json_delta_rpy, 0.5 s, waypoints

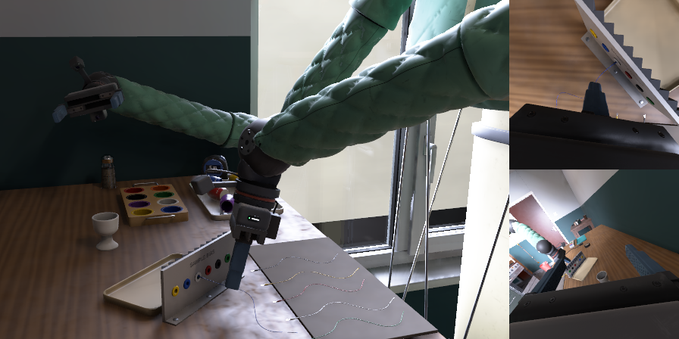R 859 -304 244, 38 92 -7, 89 -38 -23, 110. L 754 175 44, 30 6 -95, -38 -91 -18, 0. Camera 1098 892 431, -45 -85 -26, -88 47 1

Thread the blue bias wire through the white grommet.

{"right": {"position": {"x": 0.2, "y": -0.6, "z": 0.0}, "rotation": {"roll": -0.1, "pitch": 0.0, "yaw": 0.0}}, "left": {"position": {"x": 6.1, "y": -10.0, "z": 0.0}, "rotation": {"roll": 0.6, "pitch": 1.2, "yaw": -1.3}, "grip": 0.02}}
